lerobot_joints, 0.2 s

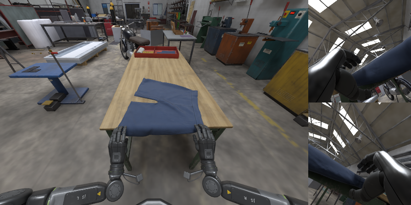R joints 30 56 -76 114 -88 -79 123, 466 -227 794, 97 1 -22, 22 0 97, 58, tips 15 10 124, 21 83 126, 4 83 125, -12 83 122, -28 86 110. L joints 37 44 -88 112 -85 -87 111, 459 149 784, 97 1 -23, -23 -1 -97, 72, tips 15 -3 124, 21 -90 126, 4 -91 125, -12 -91 122, -28 -91 109. Torso joints 185. Base. Camera 162 -1 1275, 75 -1 -66, -1 -100 0
{"right_j1.pos": 29.5, "right_j2.pos": 56.4, "right_j3.pos": -75.9, "right_j4.pos": 114.2, "right_j5.pos": -87.7, "right_j6.pos": -78.5, "right_j7.pos": 122.5, "right_grip.pos": 60, "right_thumb_x.pos": 14.8, "right_thumb_y.pos": 10.4, "right_thumb_z.pos": 124.5, "right_index_x.pos": 20.9, "right_index_y.pos": 83.1, "right_index_z.pos": 125.6, "right_middle_x.pos": 4.1, "right_middle_y.pos": 82.8, "right_middle_z.pos": 125.3, "right_ring_x.pos": -12.5, "right_ring_y.pos": 83.4, "right_ring_z.pos": 121.8, "right_little_x.pos": -27.8, "right_little_y.pos": 85.6, "right_little_z.pos": 109.5, "left_j1.pos": 37.1, "left_j2.pos": 43.7, "left_j3.pos": -87.5, "left_j4.pos": 112.2, "left_j5.pos": -84.9, "left_j6.pos": -87.0, "left_j7.pos": 111.1, "left_grip.pos": 75, "left_thumb_x.pos": 14.6, "left_thumb_y.pos": -3.5, "left_thumb_z.pos": 124.4, "left_index_x.pos": 20.9, "left_index_y.pos": -90.5, "left_index_z.pos": 125.7, "left_middle_x.pos": 4.2, "left_middle_y.pos": -90.5, "left_middle_z.pos": 125.0, "left_ring_x.pos": -12.3, "left_ring_y.pos": -90.9, "left_ring_z.pos": 122.0, "left_little_x.pos": -27.6, "left_little_y.pos": -90.8, "left_little_z.pos": 108.6, "t1.pos": 185.2, "forward.pos": 0.0, "left.pos": 0.0, "turn_left.pos": 0.0}

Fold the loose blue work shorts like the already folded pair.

{"right_j1.pos": 28.9, "right_j2.pos": 53.4, "right_j3.pos": -76.3, "right_j4.pos": 108.2, "right_j5.pos": -95.6, "right_j6.pos": -83.1, "right_j7.pos": 126.7, "right_grip.pos": 60, "right_thumb_x.pos": 14.9, "right_thumb_y.pos": 10.4, "right_thumb_z.pos": 124.4, "right_index_x.pos": 20.9, "right_index_y.pos": 83.0, "right_index_z.pos": 125.7, "right_middle_x.pos": 4.1, "right_middle_y.pos": 82.4, "right_middle_z.pos": 125.4, "right_ring_x.pos": -12.3, "right_ring_y.pos": 82.7, "right_ring_z.pos": 121.8, "right_little_x.pos": -27.7, "right_little_y.pos": 85.6, "right_little_z.pos": 109.5, "left_j1.pos": 36.5, "left_j2.pos": 41.5, "left_j3.pos": -88.1, "left_j4.pos": 105.9, "left_j5.pos": -92.6, "left_j6.pos": -90.5, "left_j7.pos": 115.2, "left_grip.pos": 75, "left_thumb_x.pos": 14.7, "left_thumb_y.pos": -3.4, "left_thumb_z.pos": 124.4, "left_index_x.pos": 20.8, "left_index_y.pos": -90.4, "left_index_z.pos": 125.7, "left_middle_x.pos": 4.3, "left_middle_y.pos": -90.7, "left_middle_z.pos": 125.0, "left_ring_x.pos": -12.2, "left_ring_y.pos": -91.1, "left_ring_z.pos": 122.0, "left_little_x.pos": -27.7, "left_little_y.pos": -93.0, "left_little_z.pos": 107.5, "t1.pos": 185.2, "forward.pos": 0.0, "left.pos": 0.0, "turn_left.pos": 0.0}
